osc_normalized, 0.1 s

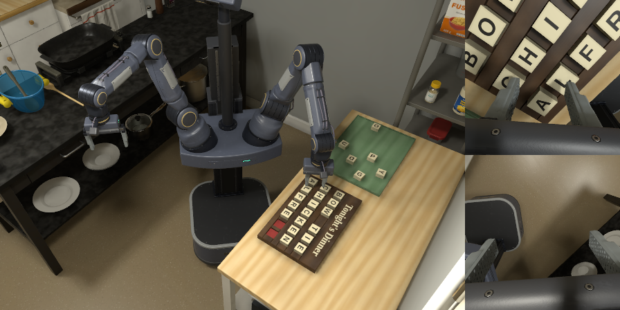R 311 -465 299, 0 0 -100, 0 -100 0, 110. L 414 299 80, 1 0 -100, -21 -98 0, 54. Base. Camera 1422 -132 1338, -69 7 -72, 12 99 -2

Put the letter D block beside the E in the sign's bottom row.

[0.000, 0.000, 0.000, 0.000, 0.000, 0.000, -1.00, -0.106, 0.141, 0.001, 0.000, -0.004, 0.174, 0.02, 0.000, 0.000, 0.000]
